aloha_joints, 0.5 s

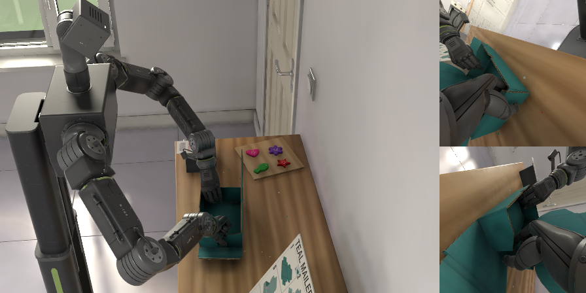R joints 42 51 -85 110 30 -27 -16, 433 -111 34, 47 -5 -88, 10 100 0, 9, tips 12 24 104, 13 55 106, 5 36 62, -8 34 55, -18 33 48. L joints 42 45 -80 107 56 -48 -41, 408 108 24, 28 17 -95, 10 97 20, 4, tips 13 -37 102, 17 -53 104, 4 -54 103, -10 -52 101, -23 -72 92. Torso joints 890. Base. Camera 363 -1424 1397, 4 80 -60, 100 -6 -2
[0.737, 0.793, -1.388, 1.865, 0.969, -0.846, -0.718, 0.05, 0.013, -0.037, 0.102, 0.017, -0.053, 0.104, 0.004, -0.054, 0.103, -0.010, -0.052, 0.101, -0.023, -0.072, 0.092, 0.730, 0.897, -1.485, 1.915, 0.525, -0.470, -0.280, 0.11, 0.012, 0.024, 0.104, 0.013, 0.055, 0.106, 0.005, 0.036, 0.062, -0.008, 0.034, 0.055, -0.018, 0.033, 0.048, 0.890, 0.000, 0.000, 0.000]

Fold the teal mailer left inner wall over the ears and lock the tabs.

[0.734, 0.789, -1.390, 1.856, 0.965, -0.842, -0.718, 0.00, 0.016, -0.060, 0.090, 0.017, -0.034, 0.096, 0.004, -0.050, 0.101, -0.009, -0.047, 0.100, -0.023, -0.072, 0.092, 0.733, 0.972, -1.445, 2.102, 0.509, -0.585, -0.229, 0.20, 0.012, 0.019, 0.104, 0.012, 0.060, 0.106, 0.005, 0.036, 0.062, -0.008, 0.034, 0.056, -0.018, 0.033, 0.049, 0.889, 0.000, 0.000, 0.000]
